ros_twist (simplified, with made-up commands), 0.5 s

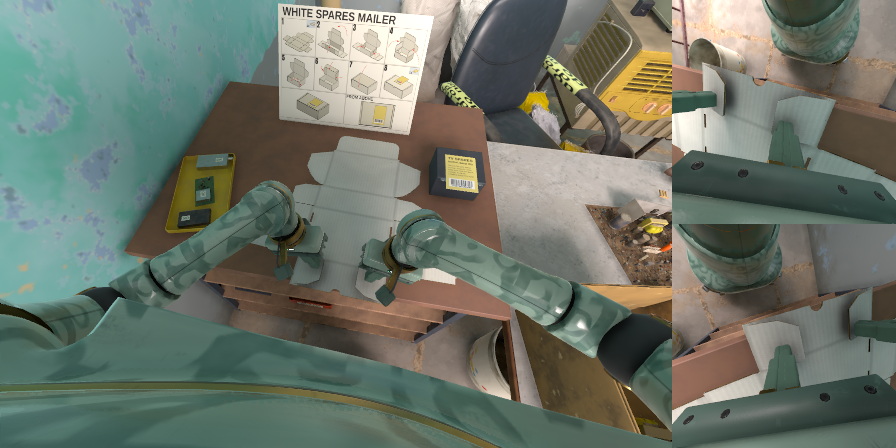R 342 -8 27, -2 31 -95, -1 95 31, 0. L 344 121 28, 0 -32 -95, -1 95 -32, 0. Base. Head 13 59. Camera 114 16 612, 50 12 -86, 23 -97 0

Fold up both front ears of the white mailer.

right_twist: {linear: {x: 0.006, y: 0.000, z: 0.088}, angular: {x: -0.14, y: 0.01, z: 0.00}}
right_gripper: {position: 0.000}
left_twist: {linear: {x: 0.005, y: 0.000, z: 0.087}, angular: {x: 0.15, y: 0.01, z: 0.00}}
left_gripper: {position: 0.000}
cmd_vel: {linear: {x: 0.000, y: 0.000}, angular: {z: 0.000}}
head: {pan: 0.00, tilt: 0.00}
